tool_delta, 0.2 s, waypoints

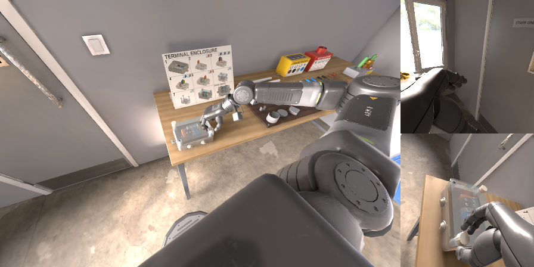R 53 466 410, 1 100 0, -99 1 17, 29, tips 15 25 124, 24 69 125, 6 69 125, -10 40 63, -21 40 56. L -536 105 -60, -32 66 68, 94 33 12, 96, tips 15 12 123, 21 -106 124, 4 -106 125, -13 -107 122, -28 -104 102. Base. Head -32 50. Camera 554, 0 78 63, 100 0 0

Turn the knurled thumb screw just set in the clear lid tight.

R501500500500500457499t500500500i500500500m500500500r500500501l500501501 L499500500500500500500 B500500500
